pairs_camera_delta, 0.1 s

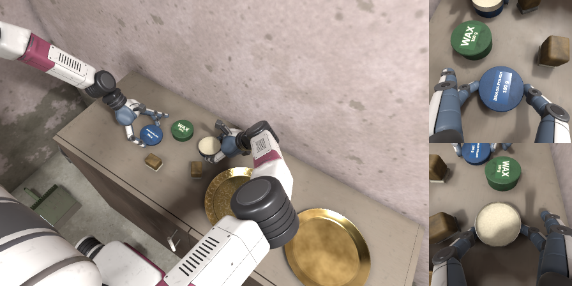R -1 16 959, -58 14 80, 44 -77 46, 68, tips 0 -47 145, 23 77 145, 0 39 147, -23 87 140. L -230 -35 982, 51 62 60, -43 79 -44, 75, tips 0 49 145, 23 -86 142, 0 -44 146, -23 -81 144. Camera 837, 3 -54 -84

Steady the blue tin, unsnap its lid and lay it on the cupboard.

R: position x=+0 y=+1 z=+1 rotation rx=-0.6 ry=-0.5 rz=+0.2 grip=-15 thumb thumb_x=+0 thumb_y=+12 thumb_z=-1 index index_x=+0 index_y=+0 index_z=+0 middle middle_x=+0 middle_y=-17 middle_z=-3 ring ring_x=+0 ring_y=-5 ring_z=+3 | L: position x=+0 y=+1 z=+2 rotation rx=-0.2 ry=-0.1 rz=+0.1 grip=-15 thumb thumb_x=+0 thumb_y=-12 thumb_z=+0 index index_x=+0 index_y=-3 index_z=-2 middle middle_x=+0 middle_y=+18 middle_z=-2 ring ring_x=+0 ring_y=+1 ring_z=+0
